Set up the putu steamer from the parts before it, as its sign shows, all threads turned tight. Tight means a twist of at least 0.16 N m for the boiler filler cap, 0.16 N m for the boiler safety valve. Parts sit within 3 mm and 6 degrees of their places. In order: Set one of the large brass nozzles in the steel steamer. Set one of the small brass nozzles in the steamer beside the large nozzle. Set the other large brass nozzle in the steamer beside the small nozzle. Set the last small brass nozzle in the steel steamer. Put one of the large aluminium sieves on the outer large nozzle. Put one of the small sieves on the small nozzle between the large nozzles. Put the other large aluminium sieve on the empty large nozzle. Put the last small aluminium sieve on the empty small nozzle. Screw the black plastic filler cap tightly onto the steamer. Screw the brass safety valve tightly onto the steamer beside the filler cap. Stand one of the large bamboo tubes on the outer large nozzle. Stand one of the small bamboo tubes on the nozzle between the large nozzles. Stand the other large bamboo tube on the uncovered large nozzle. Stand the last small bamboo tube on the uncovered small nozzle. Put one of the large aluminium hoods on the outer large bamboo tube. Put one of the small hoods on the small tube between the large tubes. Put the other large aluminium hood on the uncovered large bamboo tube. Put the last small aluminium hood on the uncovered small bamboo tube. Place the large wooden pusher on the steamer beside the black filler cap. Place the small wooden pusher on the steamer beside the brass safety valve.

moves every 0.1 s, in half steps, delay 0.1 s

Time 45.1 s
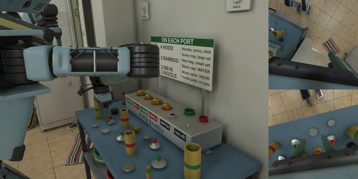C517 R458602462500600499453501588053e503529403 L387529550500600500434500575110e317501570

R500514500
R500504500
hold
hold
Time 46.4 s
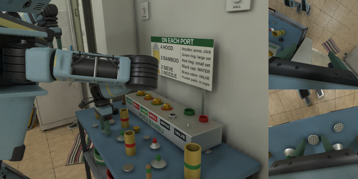C517 R458613462500600500453500588053e503535403 L387529550500600500434500575110e317501570

hold
R500498500500500500460
R500498500500500500460
R500500500500500500460
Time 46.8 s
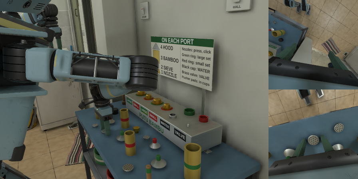C517 R458613462500600500453500588036e503534403 L387529550500600500434500575110e317501570

R500500500500500500490
R500500500500500500490
R500500500500500500490
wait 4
R502484504
R504462514
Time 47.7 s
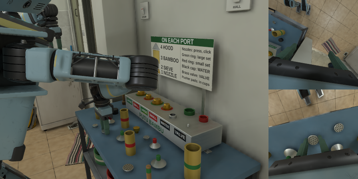C517 R458613462500600500453500588035e503535403 L387529550500600500434500575110e317501570

R515440544
R526428573e499454548
R538426595500500500500e496454560
R549432605e492462562
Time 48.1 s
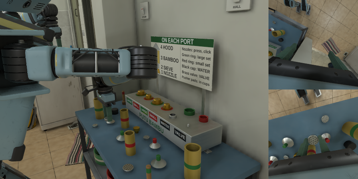C517 R464598476500600500453500588035e503525412 L387529550500600500434500575110e317501570

R561440606e488470560
R571446604e484474560
R579452600e480480563
R583458598e476484565
